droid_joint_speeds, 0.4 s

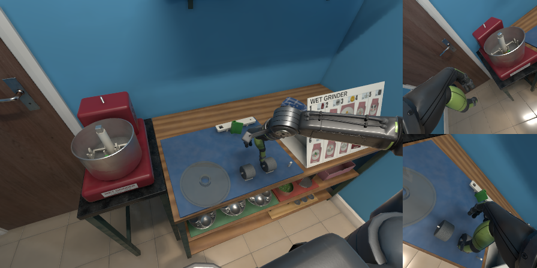R joints 84 81 -100 123 54 -63 51, 406 -361 129, -15 -11 -98, 99 -3 -15, 72, tips 15 3 124, 24 90 126, 6 90 126, -10 40 66, -21 39 59. L joints 38 92 -14 128 84 -78 39, 381 356 325, -1 -1 -100, -100 1 1, 21, tips 15 -29 125, 24 -64 125, 6 -65 125, -10 -40 66, -22 -39 59. Torso joints 415. Base. Head -21 45. Camera 97 -29 627, 66 -25 -71, -35 -94 0

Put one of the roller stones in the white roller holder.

[-0.17, 0.34, -0.05, -0.18, 0.02, 0.38, -0.40, 0.25, 0.000, 0.000, 0.000, 0.000, 0.000, 0.000, 0.000, 0.000, 0.000, 0.000, 0.000, 0.000, 0.000, 0.000, 0.000, 0.00, 0.00, 0.00, 0.00, 0.00, 0.00, 0.00, 0.79, 0.000, 0.000, 0.000, 0.000, 0.000, 0.000, 0.000, 0.000, 0.000, 0.000, 0.000, 0.000, 0.000, 0.000, 0.000, 0.000, 0.000, 0.000, 0.000, 0.00, 0.00]
